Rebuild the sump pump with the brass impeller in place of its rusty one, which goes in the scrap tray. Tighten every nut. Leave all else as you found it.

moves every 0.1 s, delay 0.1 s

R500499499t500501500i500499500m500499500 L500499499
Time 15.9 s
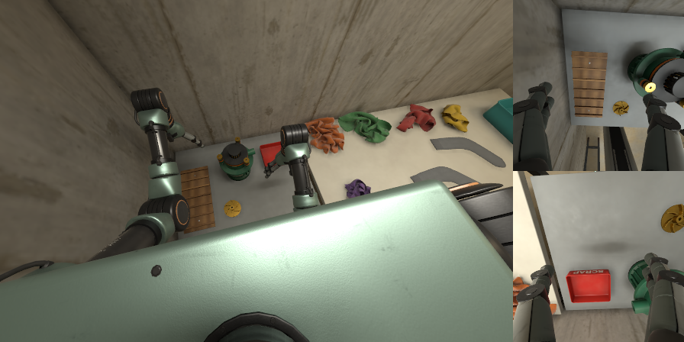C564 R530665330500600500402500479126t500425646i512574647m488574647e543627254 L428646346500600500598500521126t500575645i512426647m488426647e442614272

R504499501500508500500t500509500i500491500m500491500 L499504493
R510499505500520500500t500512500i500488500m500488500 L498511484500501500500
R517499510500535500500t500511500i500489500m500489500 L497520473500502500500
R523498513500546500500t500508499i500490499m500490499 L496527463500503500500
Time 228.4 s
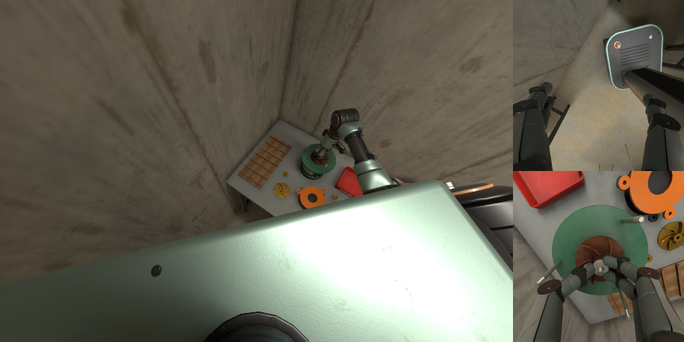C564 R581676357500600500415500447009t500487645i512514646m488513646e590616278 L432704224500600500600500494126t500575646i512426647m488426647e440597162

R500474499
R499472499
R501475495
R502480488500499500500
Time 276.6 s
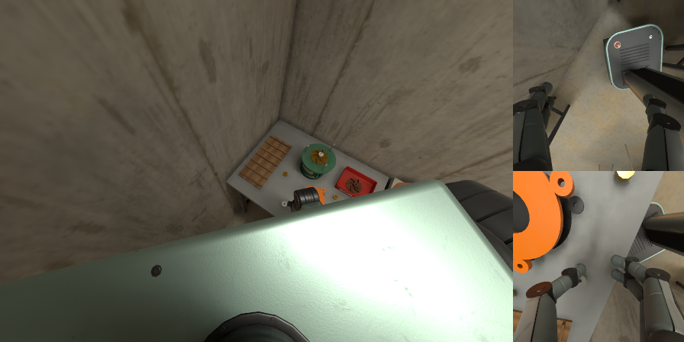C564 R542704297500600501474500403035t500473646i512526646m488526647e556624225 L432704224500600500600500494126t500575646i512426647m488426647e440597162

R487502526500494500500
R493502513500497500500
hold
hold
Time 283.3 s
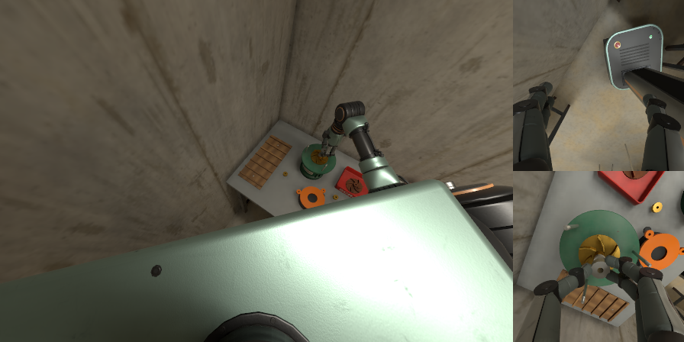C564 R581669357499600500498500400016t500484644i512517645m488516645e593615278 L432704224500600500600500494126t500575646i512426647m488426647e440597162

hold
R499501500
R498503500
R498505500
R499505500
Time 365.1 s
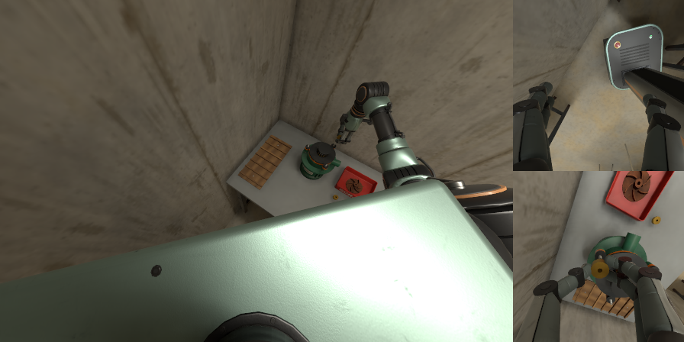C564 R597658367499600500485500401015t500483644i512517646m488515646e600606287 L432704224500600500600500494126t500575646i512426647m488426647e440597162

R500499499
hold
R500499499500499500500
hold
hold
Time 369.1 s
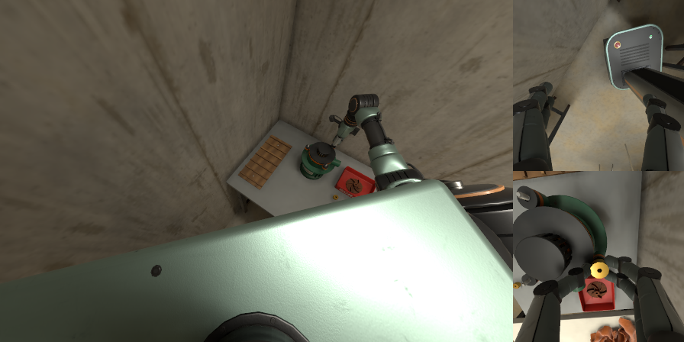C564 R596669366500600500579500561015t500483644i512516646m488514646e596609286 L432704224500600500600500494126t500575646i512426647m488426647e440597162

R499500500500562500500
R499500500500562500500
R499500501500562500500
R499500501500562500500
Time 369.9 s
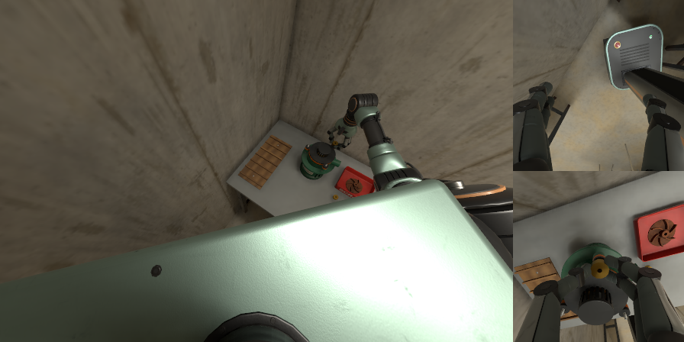C564 R596669366500600500549500413015t500483644i512516646m488514646e596609287 L432704224500600500600500494126t500575646i512426647m488426647e440597162

R500500500501530500500
R500500500501514500500
hold
hold
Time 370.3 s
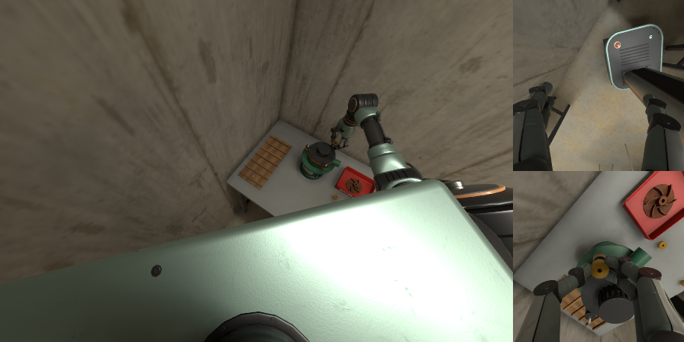C564 R596669367500600500523500403015t500483644i512516646m488514646e596609287 L432704224500600500600500494126t500575646i512426647m488426647e440597162

R500498500500497500500t500517493i500484494m500488496
R501497500500492500500t500505498i500495498m500496499
R501495500500481500500t500499500i500501500m500501500
R500494500500470500500t500498500i500502500m500502500
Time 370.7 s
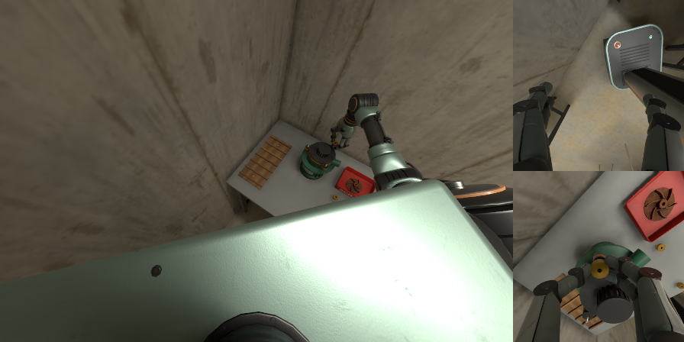C564 R596668366500600500535500406017t500482645i512518646m488516646e596609287 L432704224500600500600500494126t500575646i512426647m488426647e440597162

R500494500500456500500t500497500i500503500m500503500
R499496499500446500500
R499498499500441500500m500502499
R499499498500439501500
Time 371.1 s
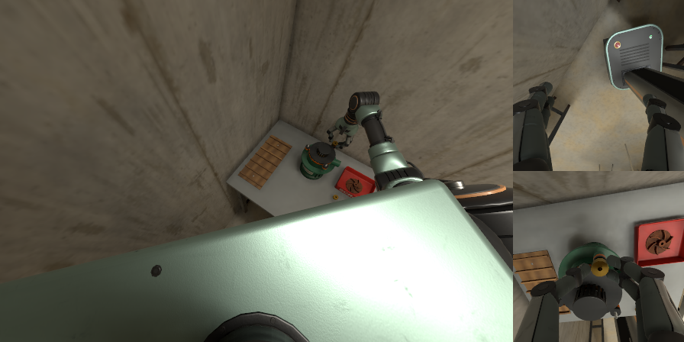C564 R595667367500600500587500450023t500479645i512520646m488519646e596609287 L432704224500600500600500494126t500575646i512426647m488426647e440597162

R499499498500438501500i500501500m500502500
R500499498500439500500t500499500i500501500
R500499498500439500500i500501500m500502500
R500499498500440500500t500498500i500501500m500502500
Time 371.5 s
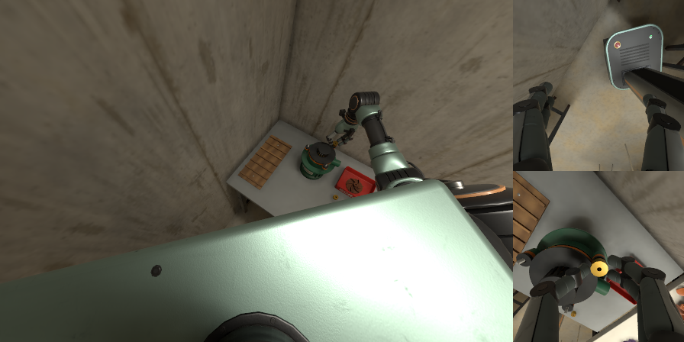C564 R595667366500600499597500523025t500479645i512521646m488520646e596608287 L432704224500600500600500494126t500575646i512426647m488426647e440597162

R500498498500439500500i500501500
R500498498500439500500t500498501i500501500m500501501
R501499499500439500500
R501499499500439500500
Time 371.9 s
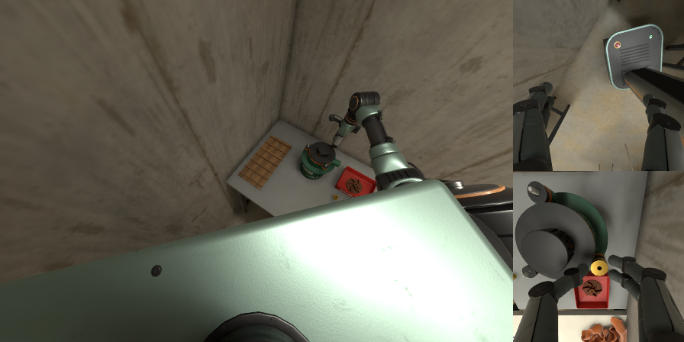C564 R596667366500600499538500592028t500476645i512522647m488522647e597609287 L432704224500600500600500494126t500575646i512426647m488426647e440597162

R501499499500439500500
R500498499500440500500
R500498499500439500500
R500498500500439500500
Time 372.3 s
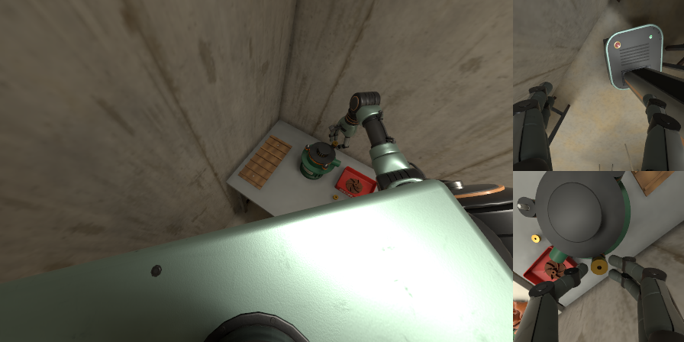C564 R596667366501600500455500589029t500476646i512522647m488522647e597608286 L432704224500600500600500494126t500575646i512426647m488426647e440597162

R500499500500440500500
R500499500500439500500
R500499500500439500500
R500498500500439500500
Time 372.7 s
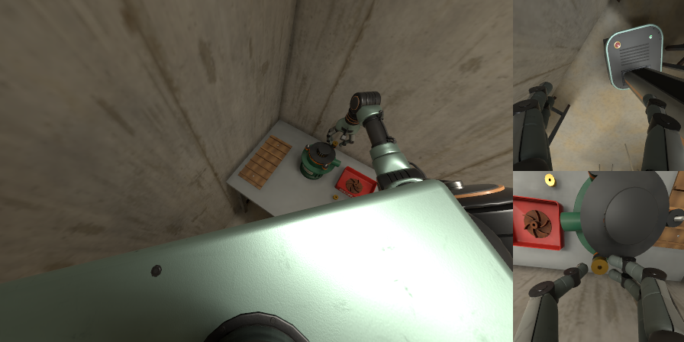C564 R596667366500600500403500526029t500476646i512522647m488522647e597608286 L432704224500600500600500494126t500575646i512426647m488426647e440597162

R499498500500439500500
R499498500500439500500
R499499500500439500500
R499500500500439500500
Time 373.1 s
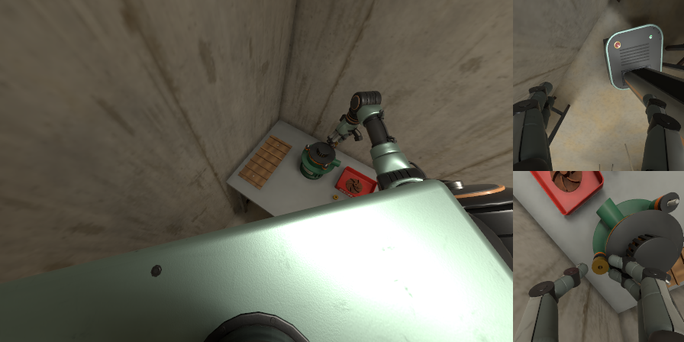C564 R596666366500600501412500453029t500476646i512522647m488522647e597608287 L432704224500600500600500494126t500575646i512426647m488426647e440597162

R499502500500440500500
R499503500500448500500
R499503499500458500500
R499501499500474500500
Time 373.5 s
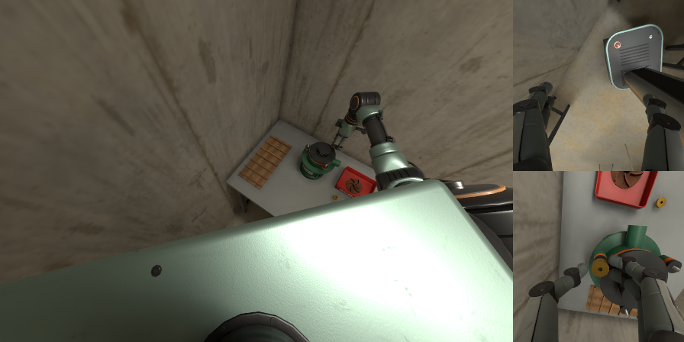C564 R596668367499600500476500403029t500476646i512522647m488522647e596608287 L432704224500600500600500494126t500575646i512426647m488426647e440597162

R499500499500489500500
hold
hold
R500498500501501500500t500503500i500498500m500497500
R500498500501503500500t500505500i500495500m500494500
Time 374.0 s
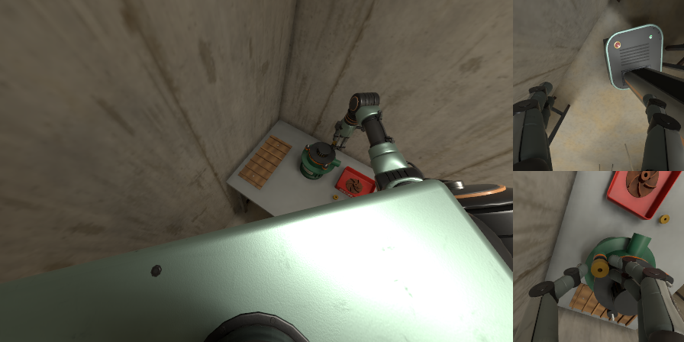C564 R596668367499600500486500401029t500476646i512522647m488522647e596608287 L432704224500600500600500494126t500575646i512426647m488426647e440597162

R500499499500505500500t500505500
R500499499500509500500t500505500i500495500m500494500
R500499499500519500500t500505500i500495500m500500499
R500499499500530500500t500504498i500498499m500496498
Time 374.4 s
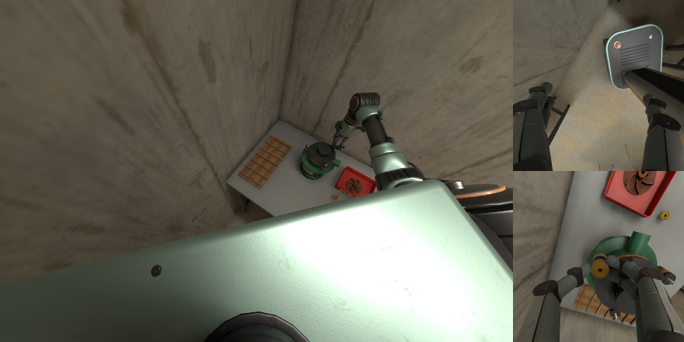C564 R596668367499600500479500402019t500481646i512518647m488518647e596608287 L432704224500600500600500494126t500575646i512426647m488426647e440597162

R500499499500544500500t500508497i500494498m500492497
R500499499500554500500t500511495i500492497m500489497
R500499499500558500500m500490497
R500499499500560500500t500511496i500491497m500490497
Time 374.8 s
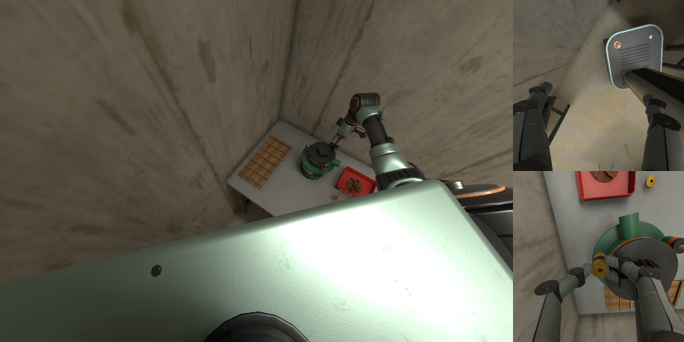C564 R596668366500600500430500429016t500484645i512517646m488517646e597608287 L432704224500600500600500494126t500575646i512426647m488426647e440597162

R500499499500560500500t500512495i500490496m500489496
R499499499500560499500t500514494i500489496m500488496
R499499499500560499500t500516493i500487495m500486495
R499499499500560500500
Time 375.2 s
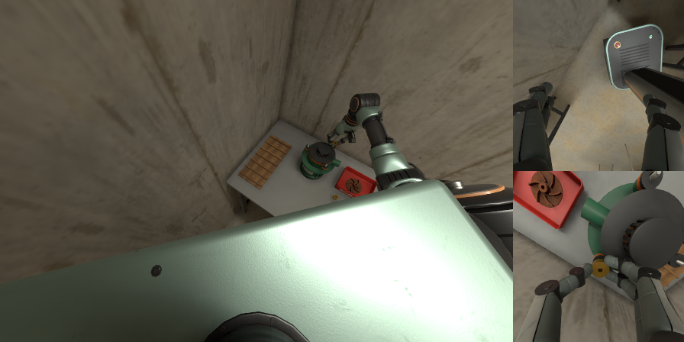C564 R596668366500600500400500506015t500484645i512516646m488516646e597609287 L432704224500600500600500494126t500575646i512426647m488426647e440597162

R499499499500560500500
R499498499500560500500i500488496m500488496
R499498500500559500500
R499499500500560500500
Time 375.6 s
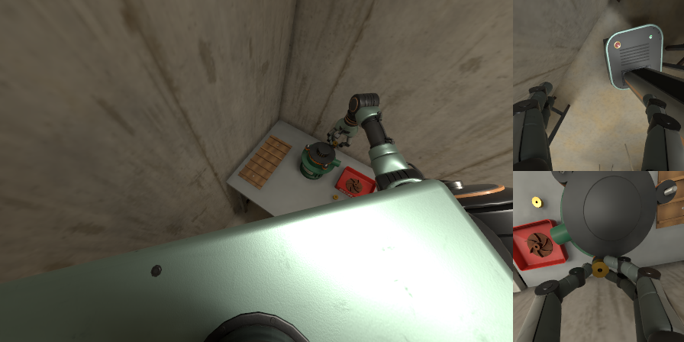C564 R596668366500600500446500584014t500484645i512515646m488516646e596609286 L432704224500600500600500494126t500575646i512426647m488426647e440597162

R499499500500561500500
R499499500500561500500
R499499500500560500500
R499499500500560499500
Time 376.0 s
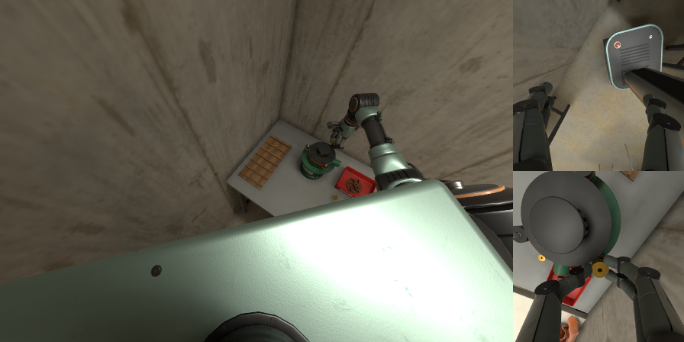C564 R596668366500600499527501596014t500484645i512515646m488515646e596609287 L432704224500600500600500494126t500575646i512426647m488426647e440597162

R499499500500560499500
R500499500500560500500
R500499501500560500500
R500499501500561500500
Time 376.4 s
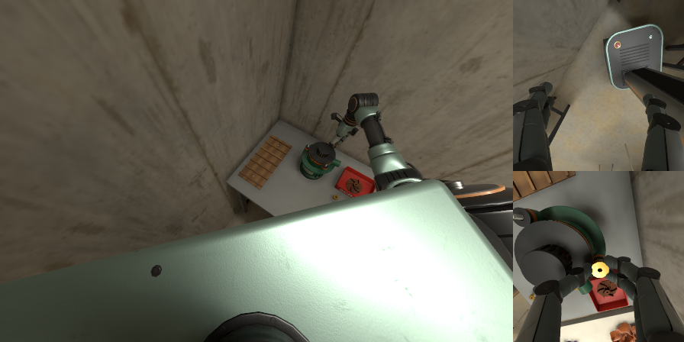C564 R595668366500600499590500543014t500484645i512515646m488515646e596609287 L432704224500600500600500494126t500575646i512426647m488426647e440597162

R500498500500560500500
R500499500500560500500
R500499500500559500500
R500498500500561499500
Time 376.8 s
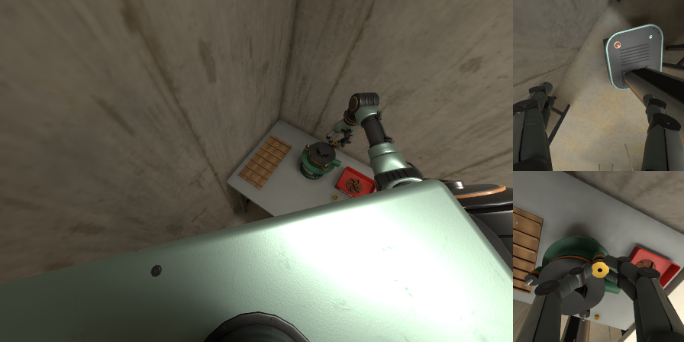C564 R595668366499600499596500472014t500484645i512515646m488516646e596609287 L432704224500600500600500494126t500575646i512426647m488426647e440597162

R501499500500559500500
R501499500500552500500
R500499500501541500500
R500499500500527499500
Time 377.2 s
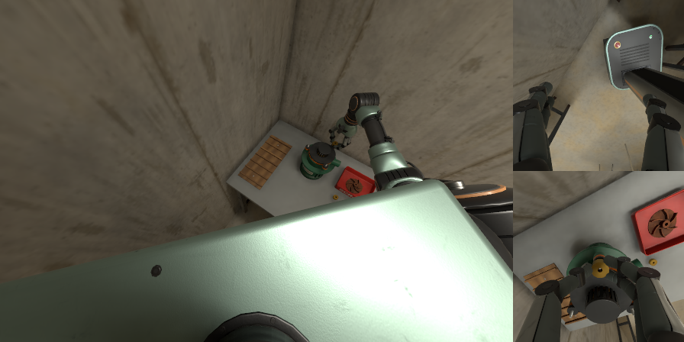C564 R596668367499600500546500411014t500484645i512515646m488516647e596608287 L432704224500600500600500494126t500575646i512426647m488426647e440597162

R500498499500511500500
hold
hold
hold
